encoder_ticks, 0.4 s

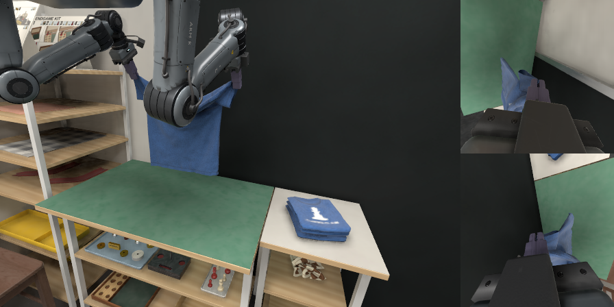R joints 1 -10 7 131 -31 -101 109, 468 -225 536, 52 -1 -85, -85 0 -52, 3. L joints 1 12 -13 132 19 -99 89, 469 224 537, 53 0 -85, 85 0 53, 3. Torso joints 778. Base. Camera -373 -460 571, 91 26 -33, 30 -95 7
2056,1935,2129,3539,1697,903,3290,3,2059,2183,1895,3546,2266,920,3055,3,778,0,0,2048

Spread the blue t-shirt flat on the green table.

2057,1935,2129,3539,1696,903,3291,1,2057,2182,1896,3548,2263,922,3058,0,780,0,0,2048
